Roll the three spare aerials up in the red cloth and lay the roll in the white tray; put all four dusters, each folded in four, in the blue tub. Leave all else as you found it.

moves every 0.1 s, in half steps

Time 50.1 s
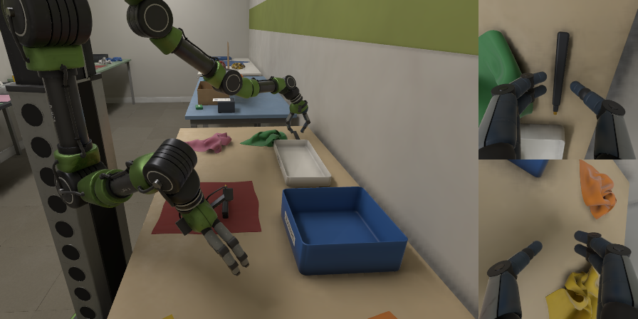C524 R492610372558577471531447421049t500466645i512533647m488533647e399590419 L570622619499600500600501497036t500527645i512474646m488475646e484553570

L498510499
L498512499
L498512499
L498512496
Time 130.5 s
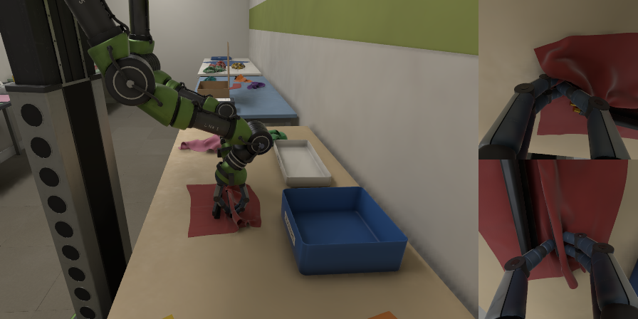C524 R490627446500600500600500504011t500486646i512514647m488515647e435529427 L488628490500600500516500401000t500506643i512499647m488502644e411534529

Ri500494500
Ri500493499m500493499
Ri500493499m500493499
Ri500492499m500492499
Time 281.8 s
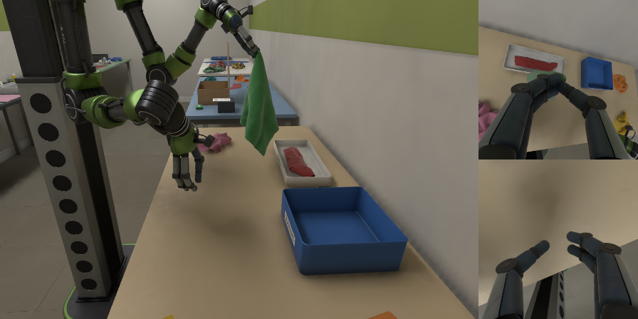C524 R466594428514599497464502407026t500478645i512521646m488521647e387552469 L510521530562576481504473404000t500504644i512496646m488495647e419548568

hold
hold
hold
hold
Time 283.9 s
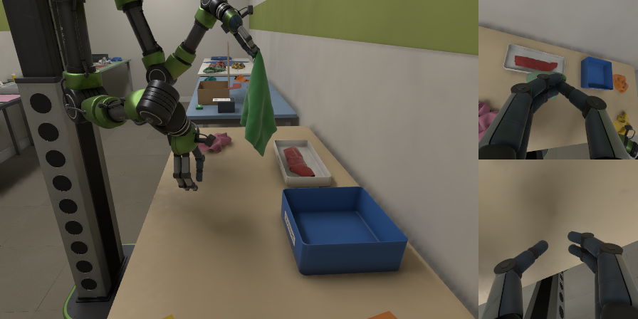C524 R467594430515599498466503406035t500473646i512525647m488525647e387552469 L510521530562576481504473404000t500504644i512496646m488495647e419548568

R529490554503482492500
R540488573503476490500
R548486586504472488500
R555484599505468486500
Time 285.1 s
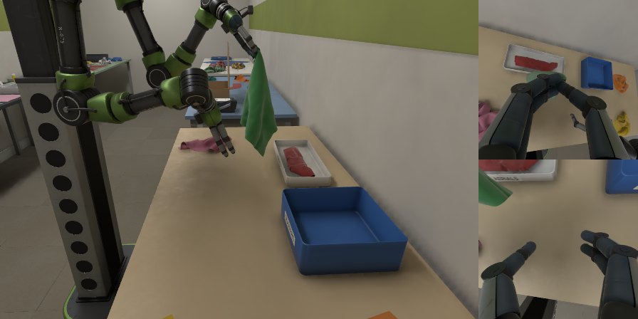C524 R486586477540590518520510403069t500456645i512542646m488542647e383552464 L510521530562576481504473404000t500504644i512496646m488495647e419548568

R478474606509468464500
R478474609508470463500
R481474608506472462500
R482474604505476464500
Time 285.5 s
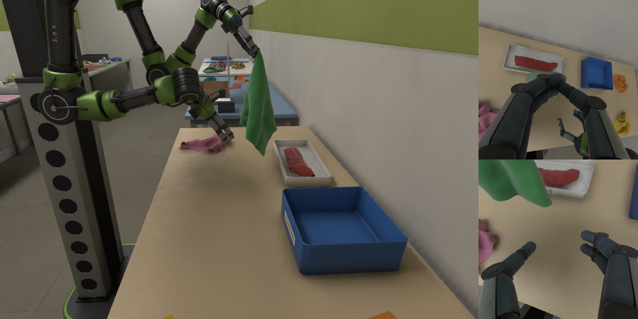C524 R483582495553580529538508408069t500456645i512542646m488542647e374550462 L510521530562576481504473404000t500504644i512496646m488495647e419548568

R483476595505480466500
R487478583504484471500
R490482570504488475500
R492486554503490480500
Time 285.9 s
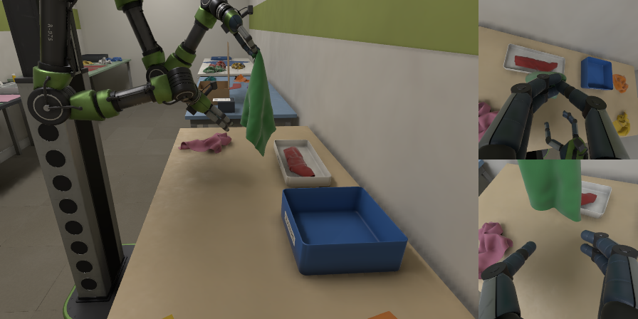C524 R481578510563569536548502412069t500456645i512542646m488542647e371549457 L510521530562576481504473404000t500504644i512496646m488495647e419548568

R493490540504494485500
R494494525502496491500
R496496512
hold
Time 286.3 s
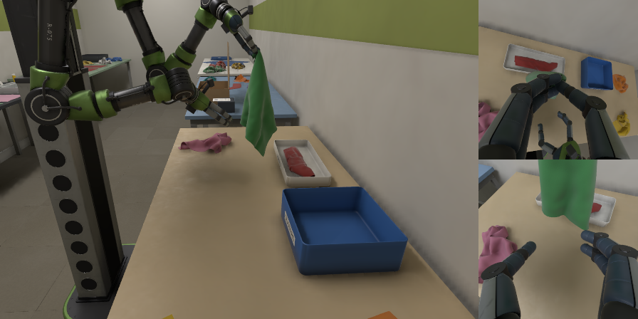C524 R481577515566564538550500414069t500456645i512542646m488542647e370549455 L510521530562576481504473404000t500504644i512496646m488495647e419548568

hold
hold
hold
hold
R498500499
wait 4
R499500504501502498500
R503500510501504498500
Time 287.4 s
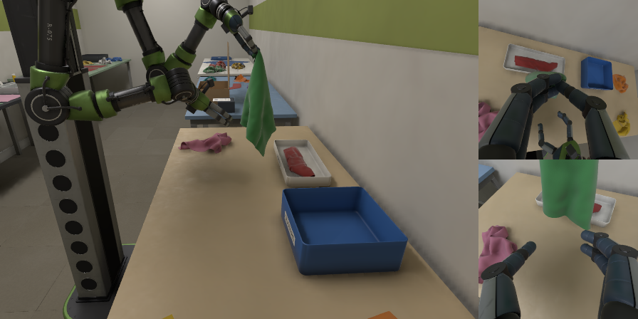C524 R481577515566564539550500414069t500456645i512542646m488542647e370549455 L510521530562576481504473404000t500504644i512496646m488495647e419548568

R506500515501508498500
R510500520502512497500
R512502527504516495500
R516502532504518495500
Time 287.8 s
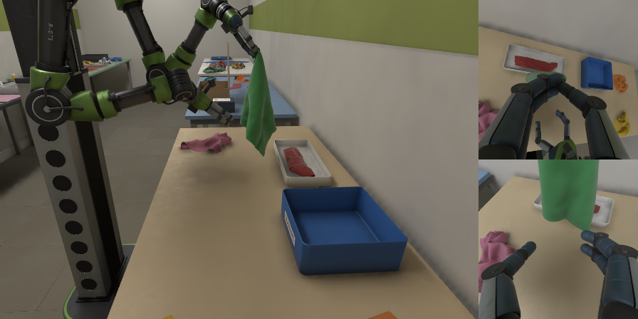C524 R483577518569563535545500411069t500456645i512542646m488542647e371549454 L510521530562576481504473404000t500504644i512496646m488495647e419548568

R518502536504520495500
R521502538505522494500
R522502541505524494500
R523502542506524495500
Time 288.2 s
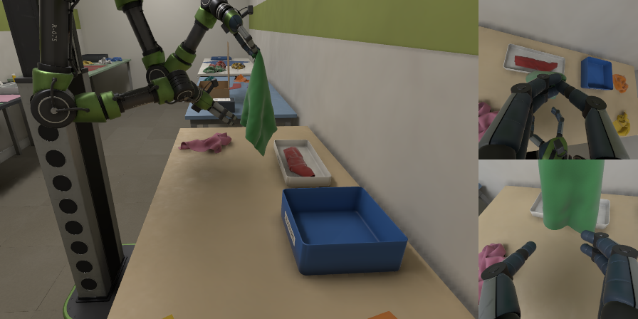C524 R487578524575560527534501406069t500456645i512542646m488542647e375550451 L510521530562576481504473404000t500504644i512496646m488495647e419548568

R530506540506524495500
R539508534506522495500
R545512527504518495500
R548512519503514500500
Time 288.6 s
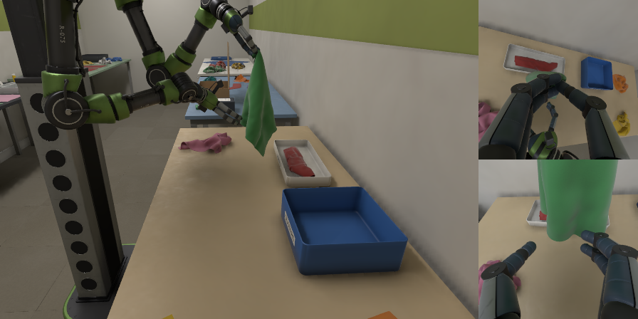C524 R493579530580557519521503402069t500456645i512542646m488542647e381551453 L510521530562576481504473404000t500504644i512496646m488495647e419548568

R545512514503510500500
R538510509503508500500
R528508506500506500500
R521506506500504500500
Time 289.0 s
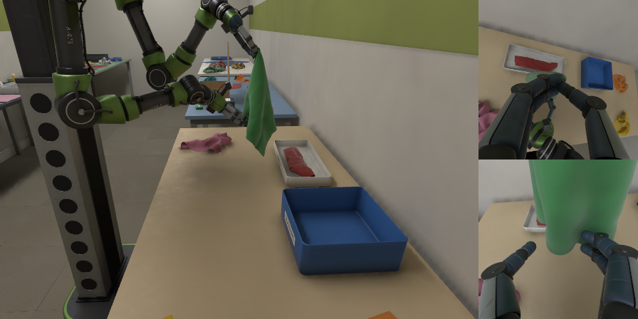C524 R500581532581557516516504401069t500456645i512542646m488542647e387552456 L510521530562576481504473404000t500504644i512496646m488495647e419548568

hold
hold
hold
hold
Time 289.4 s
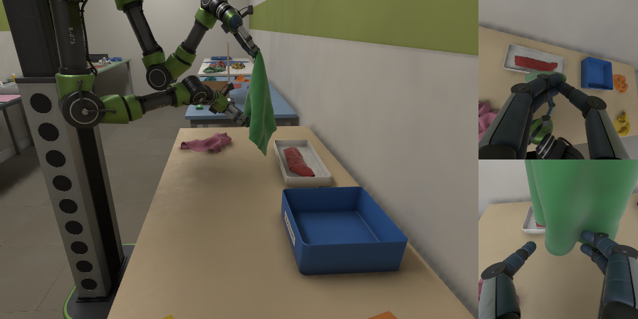C524 R502582532581557515515504401069t500456645i512542646m488542647e388552457 L510521530562576481504473404000t500504644i512496646m488495647e419548568

hold
hold
hold
hold
hold
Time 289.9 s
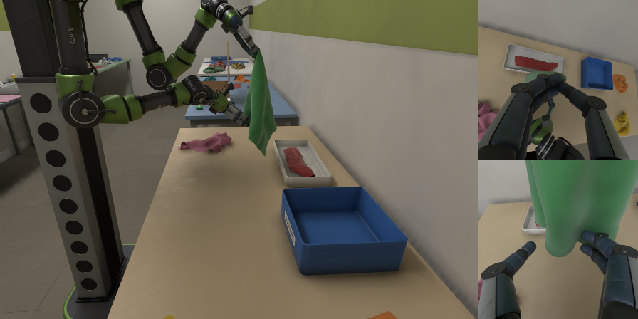C524 R502581532581557515515504401069t500456645i512542646m488542647e388552457 L510521530562576481504473404000t500504644i512496646m488495647e419548568

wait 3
Rt500501500i500499500m500499500
R500500500t500505500i500495500m500495500
R503500500
R504498501t500505500i500495500m500495500
R504498501t500505500i500495500m500495500
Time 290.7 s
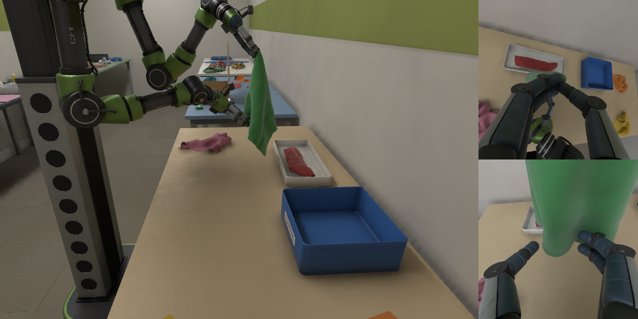C524 R502582532581557515515504401059t500461645i512538646m488538647e388552458 L510521530562576481504473404000t500504644i512496646m488495647e419548568

Rt500505500i500495500m500495500
Rt500505500i500495500m500495500
Rt500505500i500495500m500495500
Rt500505500i500495500m500495500
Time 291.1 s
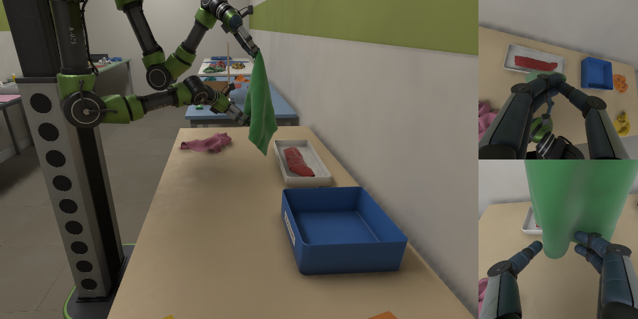C524 R503582532581557515515504401048t500467646i512532647m488532647e389552458 L510521530562576481504473404000t500504644i512496646m488495647e419548568

Rt500505500i500495500m500495500
Rt500505500i500495500m500495500
Rt500505500i500495500m500495500
Rt500505500i500495500m500495500
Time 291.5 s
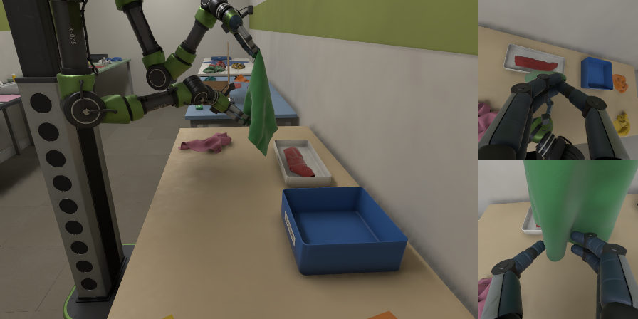C524 R503582532581557515515504401036t500473646i512526646m488527647e389552458 L510521530562576481504473404000t500504644i512496646m488495647e419548568

Rt500505500i500495500m500495500
Rt500505500i500495500m500495500
Rt500505500i500495500m500495500
Rt500505500i500495500m500495500
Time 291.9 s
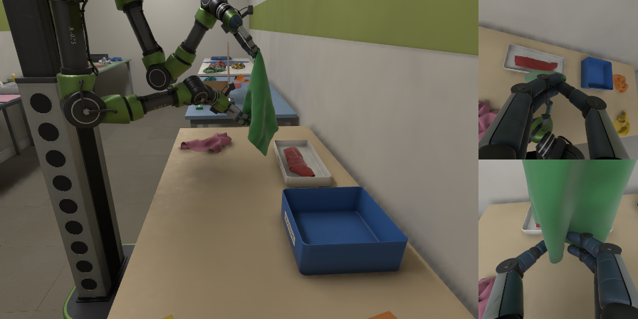C524 R503582532581557515515504401025t500479645i512521647m488521647e389552458 L510521530562576481504473404000t500504644i512496646m488495647e419548568

Rt500505500i500495500m500495500
Rt500505500i500495500m500495500
Rt500505500i500495500m500495500
Rt500505500i500495500m500495500
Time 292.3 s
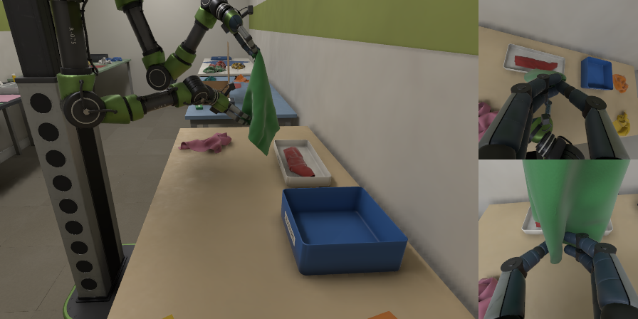C524 R503582532581557515515504401013t500485646i512515647m488515647e389552458 L510521530562576481504473404000t500504644i512496646m488495647e419548568

Rt500505500i500495500m500495500
Rt500505500i500495500m500495500
Rt500505500i500495500m500495500
Rt500505500i500495500m500495500
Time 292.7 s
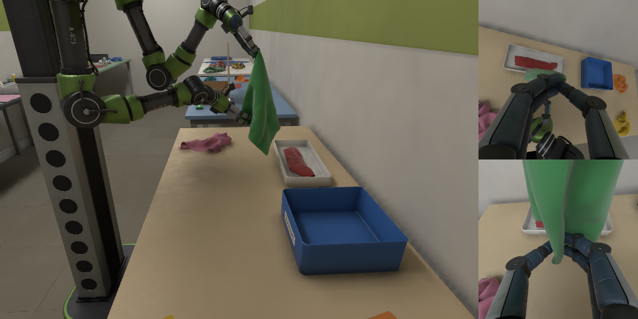C524 R503582532581557515515504401002t500491646i512510647m488510647e389552458 L510521530562576481504473404000t500504644i512496646m488495647e419548568

Rt500505500i500495500m500494500
Rt500505500i500495500m500494500
Rt500507499i500494499m500493499
Rt500502499i500492499m500492499
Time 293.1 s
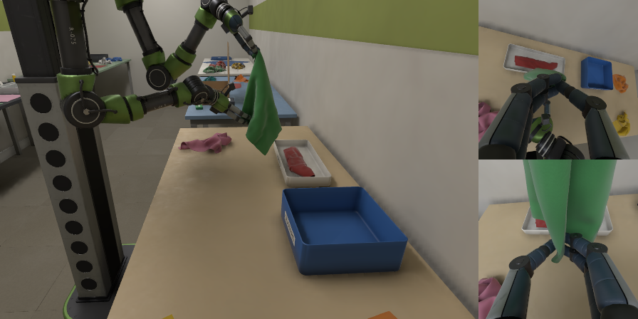C524 R503582532581557515515504401000t500491647i512509648m488507648e389552458 L510521530562576481504473404000t500504644i512496646m488495647e419548568

Ri500494498
Rt500514493i500489495m500489495
Rt500526486i500482490m500482490
Rt500534479i500476486m500476485
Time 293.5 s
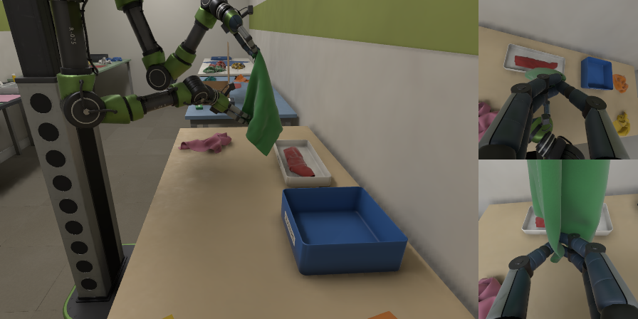C524 R503582532581557515515504401000t500493646i512505647m488504647e389552458 L510521530562576481504473404000t500504644i512496646m488495647e419548568

Rt500530481
Rm500477487
Ri500478488
hold
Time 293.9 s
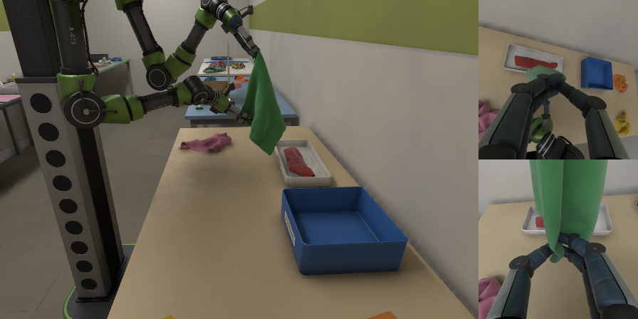C524 R503582532581557515515504401000t500494645i512505647m488504647e389552458 L510521530562576481504473404000t500504644i512496646m488495647e419548568

hold
hold
hold
hold
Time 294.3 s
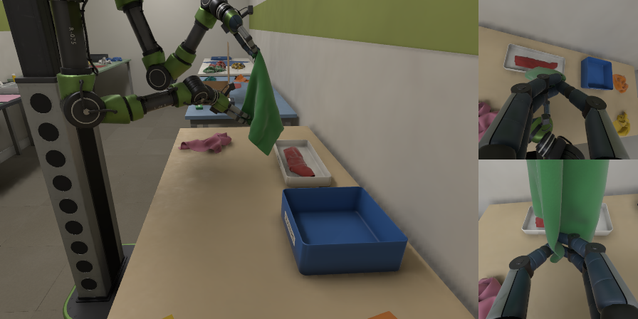C524 R503582532581557515515504401000t500494645i512505647m488504647e389552458 L510521530562576481504473404000t500504644i512496646m488495647e419548568

hold
hold
hold
hold
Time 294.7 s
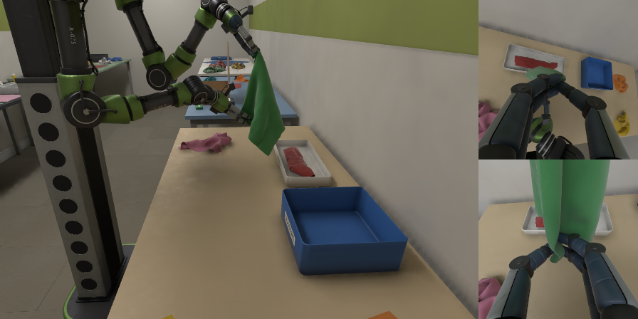C524 R503582532581557515515504401000t500494645i512505647m488504647e389552458 L510521530562576481504473404000t500504644i512496646m488495647e419548568

hold
hold
hold
hold
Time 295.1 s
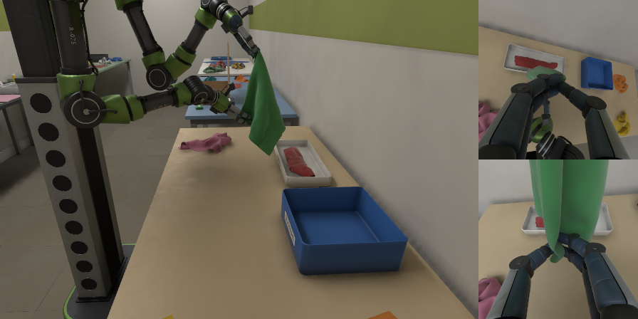C524 R503582532581557515515504401000t500494645i512505647m488504647e389552458 L510521530562576481504473404000t500504644i512496646m488495647e419548568

hold
hold
hold
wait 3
R500496493 L499502504
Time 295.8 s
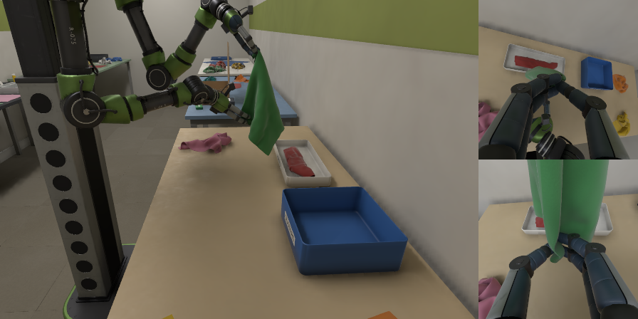C524 R503582532581557515515504401000t500494645i512505647m488504647e389552458 L510521530562576481504473404000t500504644i512496646m488495647e419548568

R504494485500502503500 L502506511503500500500
R510490473498502506500 L503512520506500499500
R516488465498504509500 L504516528507500500500
R522484454497504510500 L505522536510500500500
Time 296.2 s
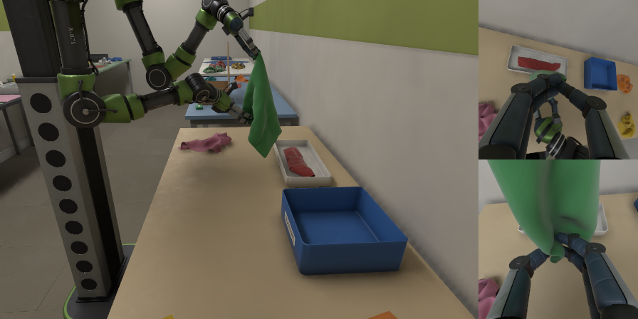C524 R505580528579560514514504401000t500494645i512505647m488504647e389552458 L511523534562577483504476403000t500504644i512496646m488495647e418548568

R525482446498504513500 L507526543510500500500
R530478437498504513500 L510532550513500500500
R533476432498504516500 L510536553514500501500
R535472431497506518500 L510540553513500502500
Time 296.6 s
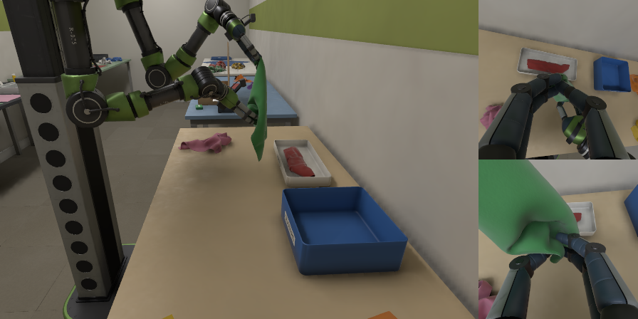C524 R510577518574566511512504401000t500494645i512505647m488504647e391552460 L513528542561578488504482402000t500504644i512496646m488495647e417549570

R535466431496506519500 L513544550515500504500
R537458435494506521500 L512550544514500505500
R536452439494506521500 L512554537514500508500
R535444444495506524500 L510558530513500510500
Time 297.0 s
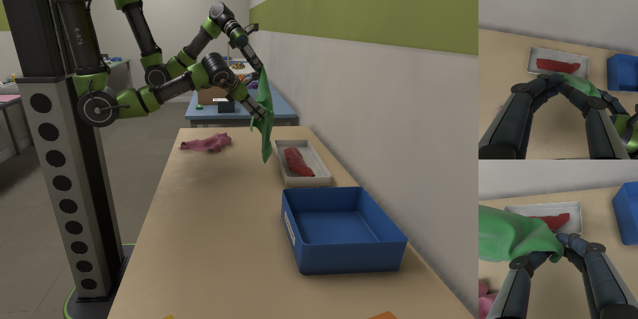C524 R516571507566575508508503400000t500494645i512505647m488504647e398552463 L515537549559581494504490401000t500504644i512496646m488495647e416549572

R534442448495504524500 L511560526512500511500
R532444451495504524500 L509558522512500511500
R528450456494504521500 L508552519510500510500
R523458462495504516500 L506544515508500509500
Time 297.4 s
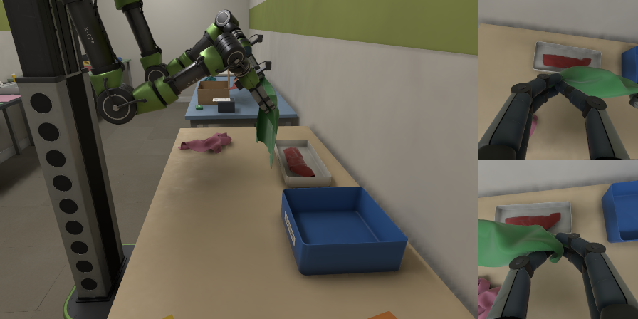C524 R521562499556583504506501400000t500494645i512505647m488504647e411551465 L517546553553585499504496400000t500504644i512496646m488495647e415549572

R520464470496504515500 L503536512507500508500
R514472478497502510500 L501528508506500505500
R509478484498502509500 L501520506505500504500
R506486489 L500512503
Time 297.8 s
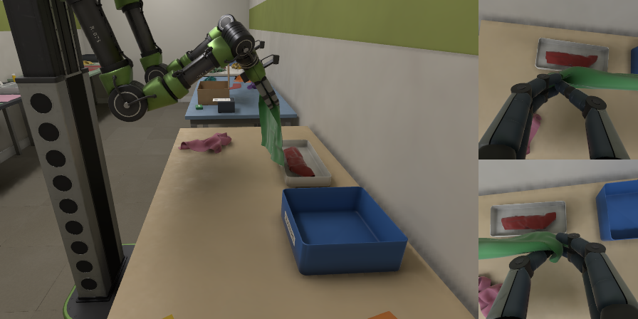C524 R524558496551586502504500400000t500494645i512505647m488504647e419549466 L518551555551586502505499400000t500504644i512496646m488495647e415549572

hold
L499500502
hold
R497498500
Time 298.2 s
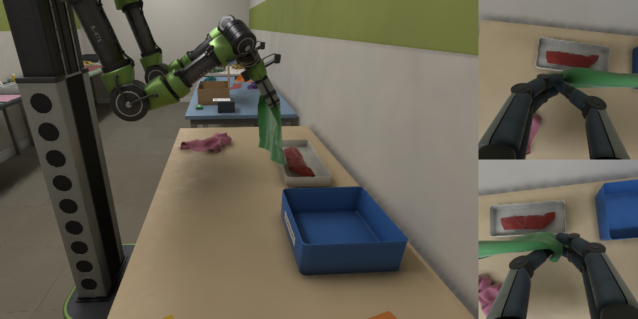C524 R524558495550586502504500400000t500494645i512505647m488504647e420549466 L518552555551586502505500400000t500504644i512496646m488495647e415549572

hold
hold
hold
L497500498
